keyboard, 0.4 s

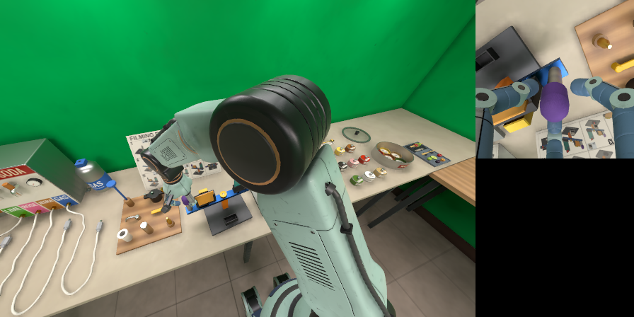R -201 549 313, 1 100 4, -81 -1 58, 42, tips 0 -29 146, 25 14 146, -25 14 147. Base. Head -19 46. Camera 1520, 0 72 70, 100 0 0

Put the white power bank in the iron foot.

> d10 r31 s6
